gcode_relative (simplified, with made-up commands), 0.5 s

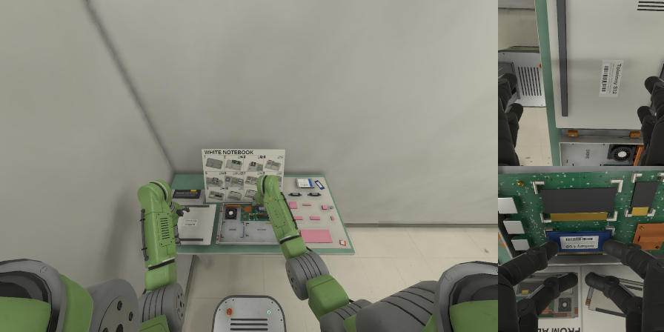R 555 -69 48, 23 1 -97, -1 100 1, 45, tips 19 -30 147, 18 31 147, -18 12 142, -18 -12 142. L 407 304 117, 0 0 -100, 100 0 0, 126, tips 18 74 147, 18 -74 147, -18 -74 147, -18 74 147. Base. Camera 112 1 822, 68 0 -74, 0 -100 0

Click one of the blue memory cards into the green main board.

T1 G91 G1 X0.0 Y0.1 Z-6.9 A0.0 B0.0 C0.0 S30.2
T1 M100 (thumb) -0.8 -4.0 1.0
T1 M100 (index) 0.0 4.9 2.0
T1 M100 (middle) 0.0 5.2 2.0
T1 M100 (ring) 0.0 -5.0 2.1
